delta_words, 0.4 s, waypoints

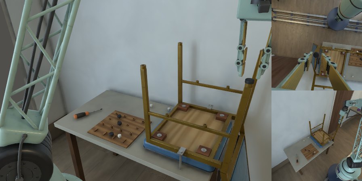R 360 278 676, 0 100 0, -84 0 55, 39. Base. Camera 803, -2 44 90, 100 6 0

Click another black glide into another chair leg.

R left 83 down 6 away 110 tipnear 1 ccw 10 tipright 2 B500500500
